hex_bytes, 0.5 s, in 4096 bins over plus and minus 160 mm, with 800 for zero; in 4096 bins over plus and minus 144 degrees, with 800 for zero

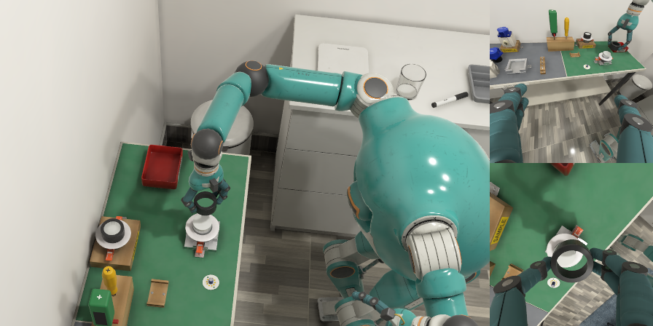R -15 1396 957, 0 100 -1, 84 1 54, 52, tips 0 -35 145, 12 34 147, -12 34 147. L 301 1271 569, -76 58 30, 33 -5 94, 126, tips 0 75 145, 12 -74 147, -12 -74 147. Base. Camera 2305, 5 79 62, 100 -6 0

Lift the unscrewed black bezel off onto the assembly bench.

B6DB7D9627FD803A22B4D8007E780080080D7F8800800800800800800800800800000800800800800800800800800800800800800
